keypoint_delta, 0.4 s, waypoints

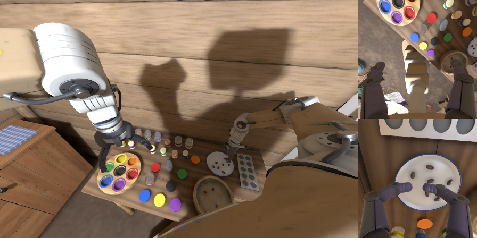R 303 694 401, -1 100 -1, -21 -1 -98, 18, tips 0 -17 130, 0 17 130. L -165 352 204, 0 100 0, 85 0 53, 126, tips 0 75 146, 0 -74 147. Base. Head -32 42. Camera 742, 0 67 74, 100 0 0

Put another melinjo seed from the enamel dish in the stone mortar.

R505506509499500507499501498t500500500i500500500 L500500500 B500500500
